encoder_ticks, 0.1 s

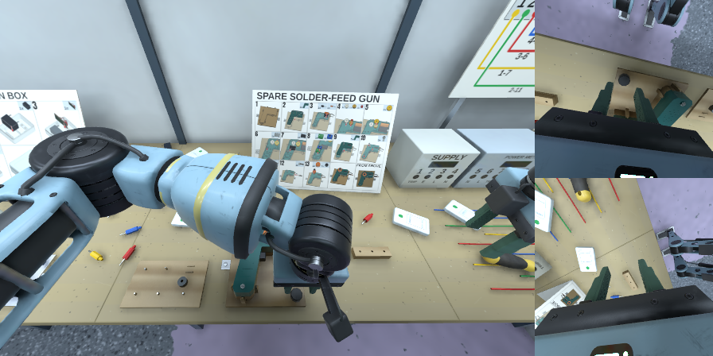R joints 141 83 -106 125 -83 94 146, 383 -395 164, 0 0 -100, -97 25 0, 50. L joints 116 2 -97 110 -93 85 109, 328 -64 71, 0 1 -100, -1 100 1, 38. Torso joints 394. Base. Head 0 45. Camera 200 0 500, 71 0 -71, 0 -100 0
3657,2989,841,3468,1100,3119,3712,50,3371,2066,947,3304,984,3013,3292,38,394,0,0,2048,2047,2560

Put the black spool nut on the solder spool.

3657,2989,841,3467,1100,3119,3712,50,3367,2066,942,3302,979,3010,3280,38,394,0,0,2048,2047,2559
